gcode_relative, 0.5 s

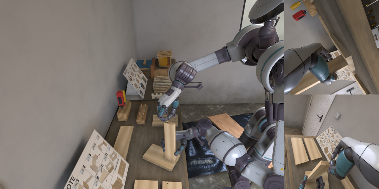R 549 243 1132, 12 11 -99, 76 64 16, 0, tips 24 45 133, 27 68 136, 8 55 85. L 532 243 918, 45 89 -9, -89 46 3, 48, tips 22 -23 153, 30 -91 154, 6 -91 155. Base. Camera 531 980 1704, 15 -86 -49, -99 -12 -9

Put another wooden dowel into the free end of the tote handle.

T1 G91 G1 X-1.8 Y0.0 Z1.4
T2 G91 G1 X0.0 Y0.0 Z0.0 A0.0 B0.0 C0.0 S33.5
